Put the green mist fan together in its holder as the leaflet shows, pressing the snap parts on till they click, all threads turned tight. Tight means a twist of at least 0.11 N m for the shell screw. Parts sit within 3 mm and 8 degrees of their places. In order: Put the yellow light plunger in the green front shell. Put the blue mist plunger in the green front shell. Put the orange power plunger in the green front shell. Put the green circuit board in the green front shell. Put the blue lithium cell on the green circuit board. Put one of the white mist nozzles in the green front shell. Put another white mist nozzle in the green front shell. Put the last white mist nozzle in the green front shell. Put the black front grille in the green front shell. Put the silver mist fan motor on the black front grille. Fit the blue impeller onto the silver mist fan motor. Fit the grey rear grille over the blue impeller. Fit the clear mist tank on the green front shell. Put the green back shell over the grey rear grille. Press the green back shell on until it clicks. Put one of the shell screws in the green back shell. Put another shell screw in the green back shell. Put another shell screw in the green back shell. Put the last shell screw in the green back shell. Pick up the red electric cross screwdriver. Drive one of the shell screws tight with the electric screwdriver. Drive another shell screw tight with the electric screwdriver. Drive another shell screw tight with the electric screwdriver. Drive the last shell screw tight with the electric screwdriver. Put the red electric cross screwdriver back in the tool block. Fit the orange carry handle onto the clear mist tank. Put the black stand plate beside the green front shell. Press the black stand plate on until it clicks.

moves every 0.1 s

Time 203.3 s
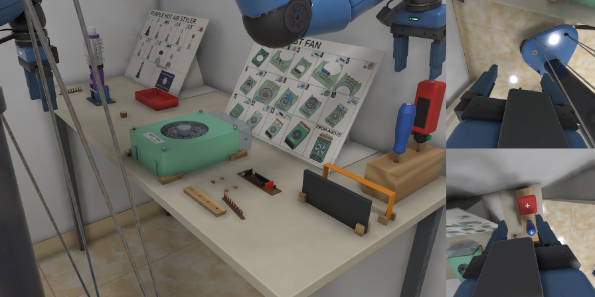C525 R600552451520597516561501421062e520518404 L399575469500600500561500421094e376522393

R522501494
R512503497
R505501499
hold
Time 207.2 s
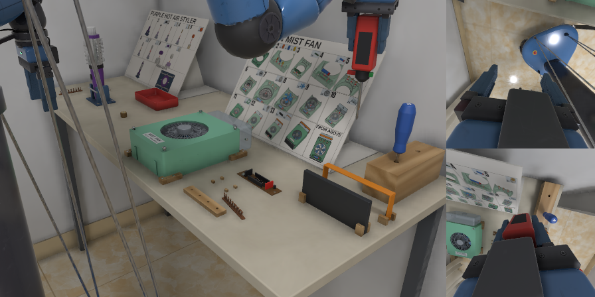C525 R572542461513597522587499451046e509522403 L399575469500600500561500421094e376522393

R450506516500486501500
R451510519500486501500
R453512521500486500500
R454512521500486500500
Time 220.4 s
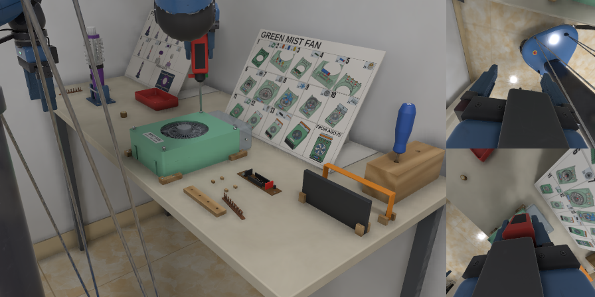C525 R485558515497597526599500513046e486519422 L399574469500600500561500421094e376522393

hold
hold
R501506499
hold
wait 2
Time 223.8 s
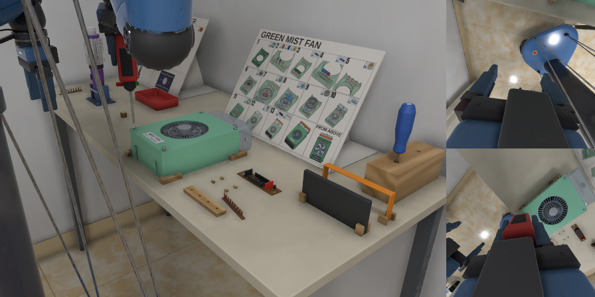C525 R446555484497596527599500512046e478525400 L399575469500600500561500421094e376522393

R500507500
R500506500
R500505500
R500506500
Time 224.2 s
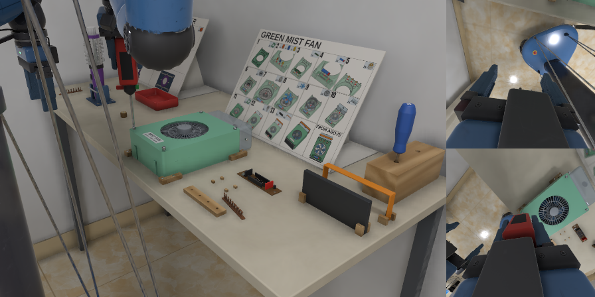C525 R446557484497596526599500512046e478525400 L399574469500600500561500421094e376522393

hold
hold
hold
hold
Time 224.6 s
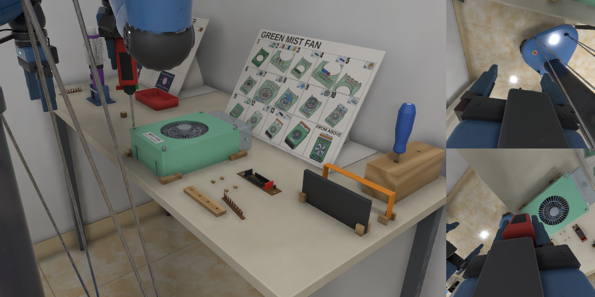C525 R446557484497596526599500512046e478525400 L399575469500600500561500421094e376522393

R501506500
hold
hold
hold
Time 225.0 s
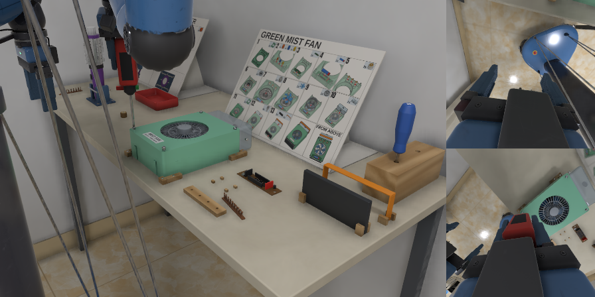C525 R446557484497596527599500512046e478525400 L399574469500600500561500421094e376522393

R500506501
hold
R501506500
R501506500
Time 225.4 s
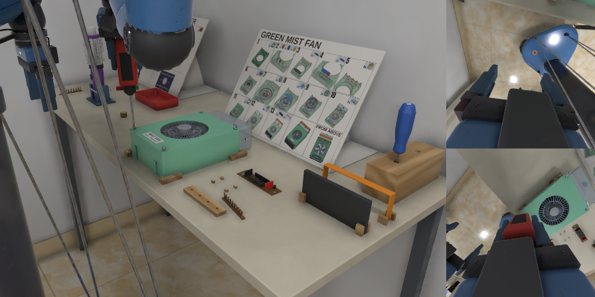C525 R446557484497596526599500512046e478525400 L399574469500600500561500421094e376522393

hold
hold
hold
hold
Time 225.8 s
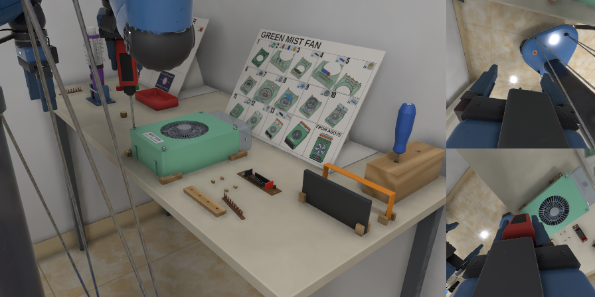C525 R446557484497596526599500512046e478525400 L399574469500600500561500421094e376522393

R500506500
hold
hold
hold
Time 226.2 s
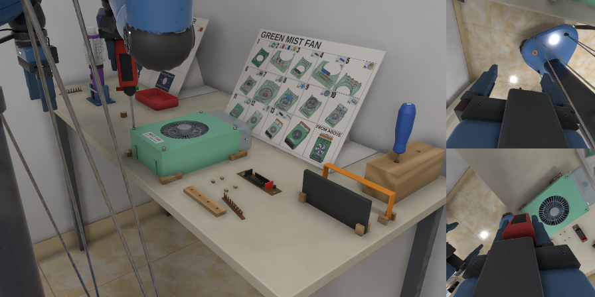C525 R446557484497596527599500512046e478526400 L399574469500600500561500421094e376522393

hold
hold
hold
R501505500
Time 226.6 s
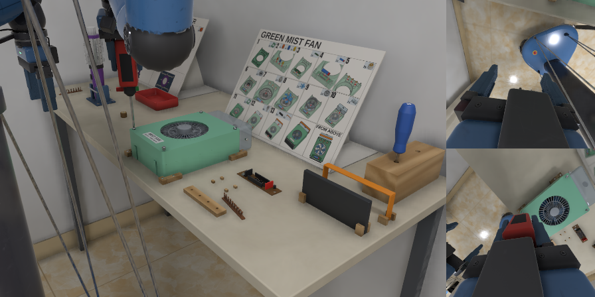C525 R446558484497596527599500512046e478526399 L399574469500600500561500421094e376522393

hold
hold
hold
hold
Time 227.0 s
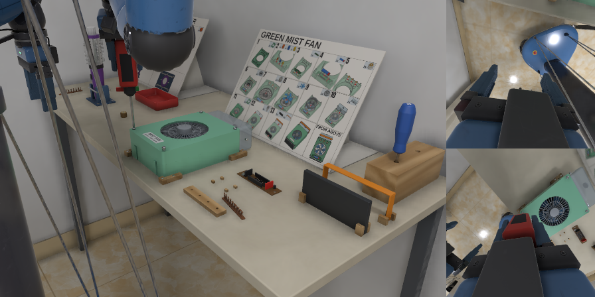C525 R445558484496596527599500514046e479526399 L399574469500600500561500421094e376522393

hold
R500504500500496500500
R500503500500489500500
R500501500500491500500
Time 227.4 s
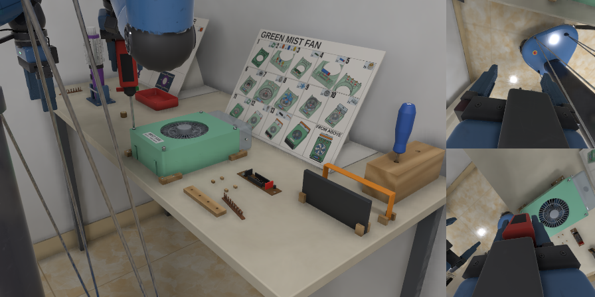C525 R445558484494596526598500522046e479526399 L399575469500600500561500421094e376522393

R500498500
R500494500
R500490500
R500489500
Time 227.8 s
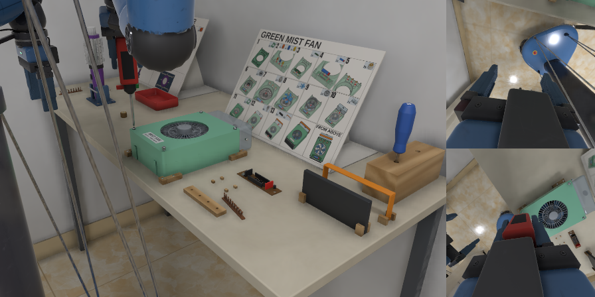C525 R445556484493596526597500525046e479526400 L399575469500600500561500421094e376522393

R501490499
R504489495500501500500
R509487488500502500500
R516489478500504500500
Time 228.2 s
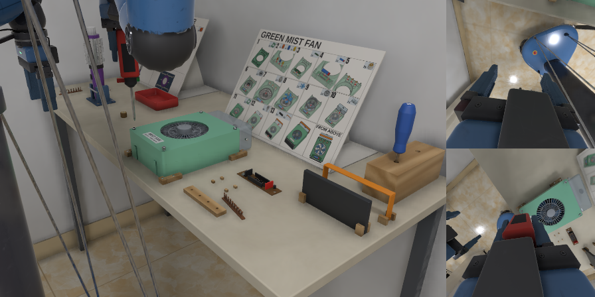C525 R447551482494596526597500523046e479526399 L399575469500600500561500421094e376522393

R524492469499505500500
R529497462499506500500
R530500459500506500500
R529503461500505499500
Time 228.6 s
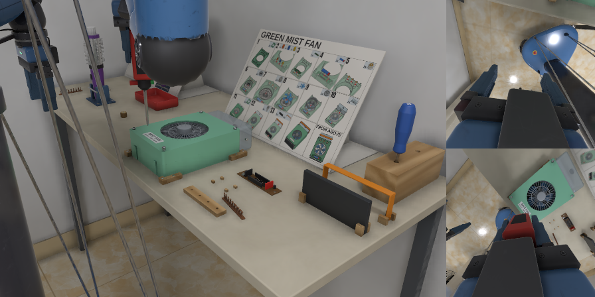C525 R459549466495596526599501515046e486527383 L399575469500600500561500421094e376522393

R526504466
R519507475
R511508485500501500500
R505505493
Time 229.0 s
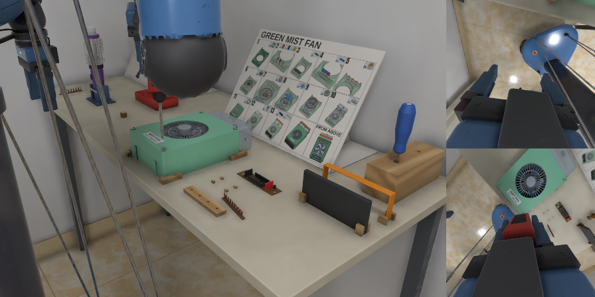C525 R468552455497596526599500512046e490526368 L399574469500600500561500421094e376522393

hold
hold
hold
R499503500
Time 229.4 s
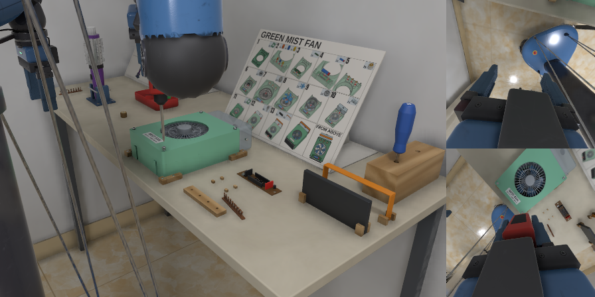C525 R468553454497596526599500512046e490526367 L399575469500600500561500421094e376522393

R499506501
R500507500
R500507500
R500507500
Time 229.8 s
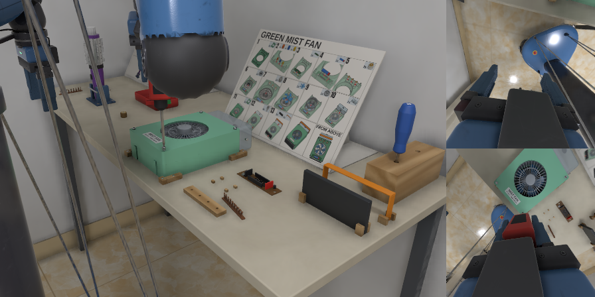C525 R468556455497596526599500512046e490525366 L399575469500600500561500421094e376522393

R500506500
R500505500
R500506500
hold
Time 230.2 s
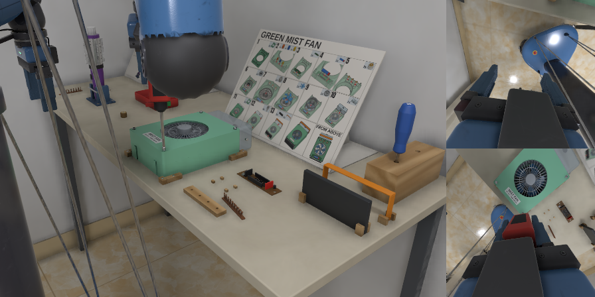C525 R468557454497596526599500512046e490525366 L399574469500600500561500421094e376522393

hold
hold
hold
R500506500
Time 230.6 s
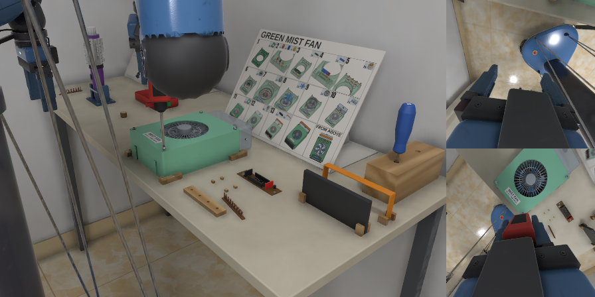C525 R468557455497596526599500512046e490525366 L399575469500600500561500421094e376522393

hold
hold
R501506500
hold
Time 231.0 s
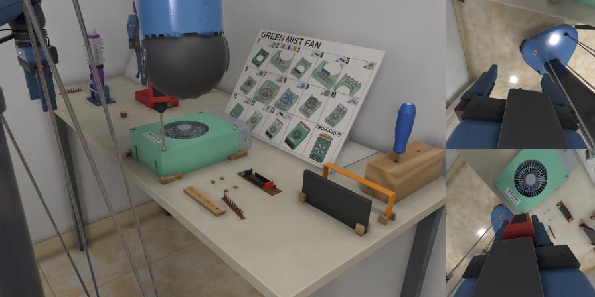C525 R468557454497596526599500512046e490525366 L399575469500600500561500421094e376522393

hold
R500506500
hold
hold
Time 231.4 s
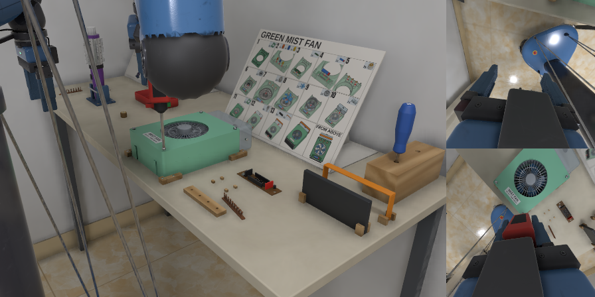C525 R468557454497596526599500512046e491525366 L399575469500600500561500421094e376522393

hold
hold
hold
hold
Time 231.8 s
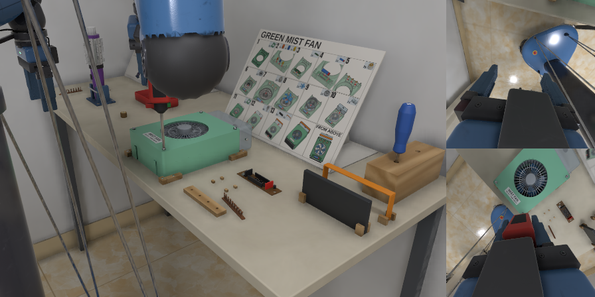C525 R468557454497596526599500512046e491525366 L399575469500600500561500421094e376522393

hold
R500505500
hold
R501506500
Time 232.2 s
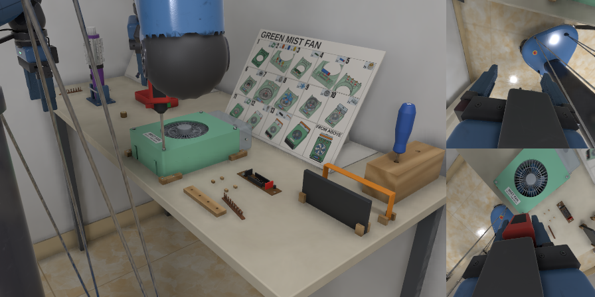C525 R468558454497596526599500512046e491525366 L399574469500600500561500421094e376522393

hold
hold
hold
hold
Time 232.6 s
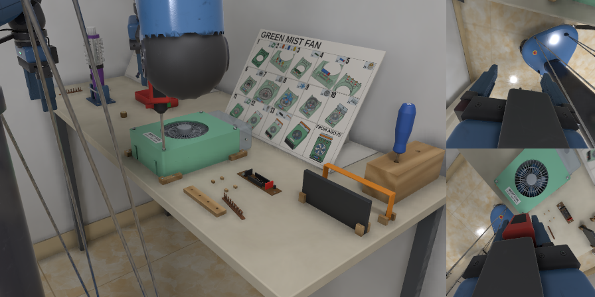C525 R468558454496596526599500514046e490525366 L399575469500600500561500421094e376522393

hold
hold
R500505500500495501500
R500504500500489501500
R500502500500491500500
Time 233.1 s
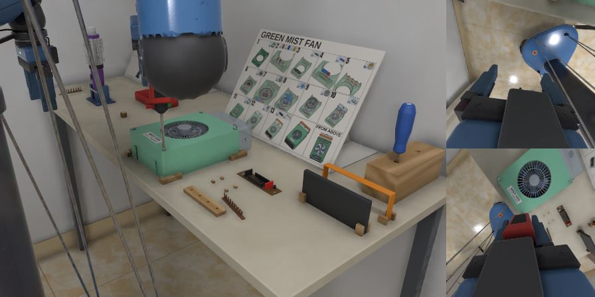C525 R468558454493596526597500524046e490525365 L399575469500600500561500421094e376522393

R500499500
R500495500
R500491500
R500489500500500500500
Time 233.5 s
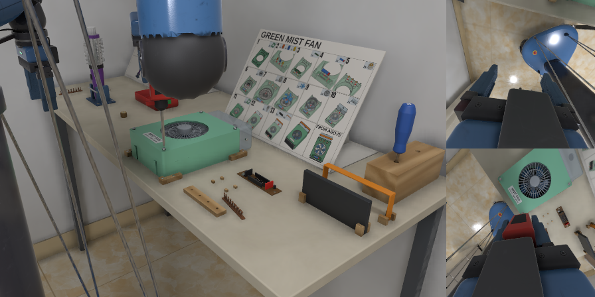C525 R468555455493596526597500525046e490525366 L399574469500600500561500421094e376522393

R501490499
R508491500
R518492501
R532493503
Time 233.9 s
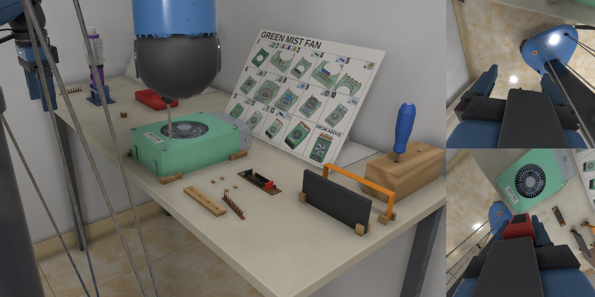C525 R474552455493596526597501525046e488526367 L399574469500600500561500421094e376522393

R543494503
R549495502500504499500
R552497502500508499500
R553498502499511499500
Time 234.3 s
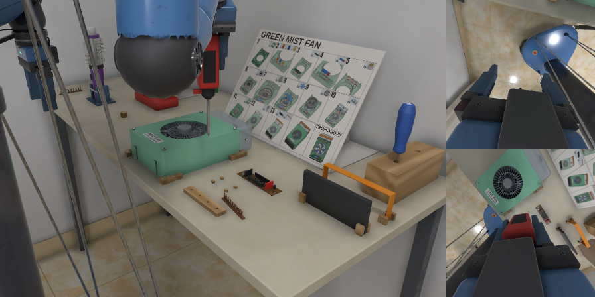C525 R496550456494596526598501518046e483526369 L399574469500600500561500421094e376522393

R553498502499513499500
R553497502500514499500
R553497502500514499500
R553497501500514499500
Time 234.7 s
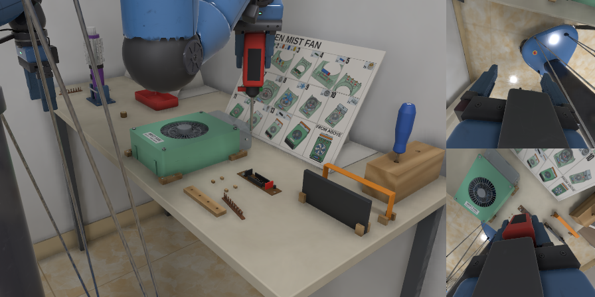C525 R519549457500596526600501497046e482527378 L399575469500600500561500421094e376522393

R553496500500514499500
R553495499499514499500
R553494499499514500500
R553493498500514500500
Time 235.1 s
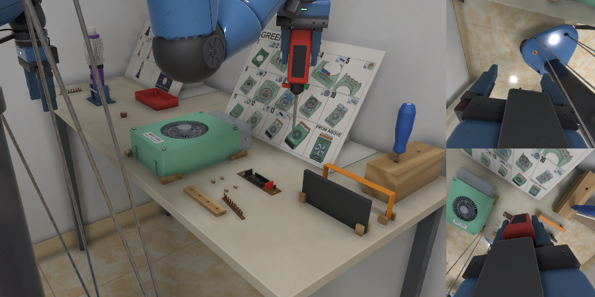C525 R543548457505597525597501476046e490527388 L399575469500600500561500421094e376522393

R553492497500514499500
R552492496499514499500
R552492496499514499500
R552491496500514499500
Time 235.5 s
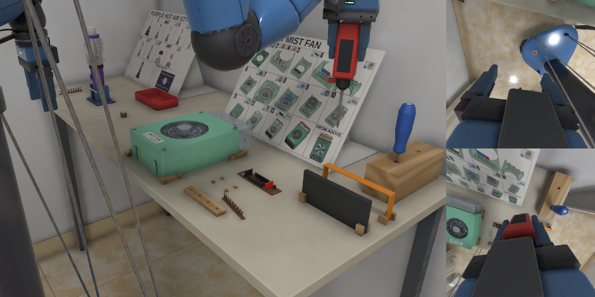C525 R566545455511597523590500456046e502525397 L399575469500600500561500421094e376522393

R552492496500515499500
R553494496500515500500
R553495497500514500500
R552499498500514499500
